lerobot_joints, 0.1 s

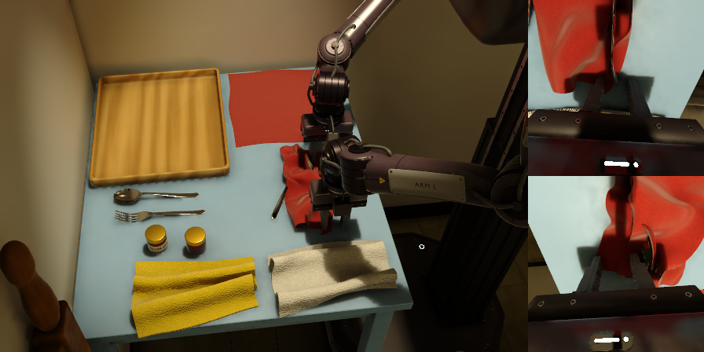R joints -4 25 -40 87 -36 -62 -14, 292 -124 17, 0 0 -100, 100 0 0, 40. L joints 2 18 -46 81 -34 -65 -12, 305 70 16, 0 0 -100, -100 0 0, 32. Torso joints 943. Base. Camera 548 810 1039, -8 -65 -75, -99 12 0
{"right_j1.pos": -4.4, "right_j2.pos": 24.6, "right_j3.pos": -39.8, "right_j4.pos": 86.8, "right_j5.pos": -35.7, "right_j6.pos": -62.5, "right_j7.pos": -13.8, "right_grip.pos": 36, "left_j1.pos": 1.6, "left_j2.pos": 18.4, "left_j3.pos": -45.9, "left_j4.pos": 81.3, "left_j5.pos": -33.9, "left_j6.pos": -65.0, "left_j7.pos": -11.6, "left_grip.pos": 29, "t1.pos": 943.2, "forward.pos": 0.0, "left.pos": 0.0, "turn_left.pos": 0.0}

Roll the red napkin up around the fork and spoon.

{"right_j1.pos": -5.6, "right_j2.pos": 24.4, "right_j3.pos": -37.3, "right_j4.pos": 89.5, "right_j5.pos": -38.7, "right_j6.pos": -64.6, "right_j7.pos": -12.6, "right_grip.pos": 36, "left_j1.pos": 0.5, "left_j2.pos": 18.4, "left_j3.pos": -44.1, "left_j4.pos": 83.7, "left_j5.pos": -35.9, "left_j6.pos": -66.8, "left_j7.pos": -10.9, "left_grip.pos": 29, "t1.pos": 943.6, "forward.pos": 0.0, "left.pos": 0.1, "turn_left.pos": 0.0}
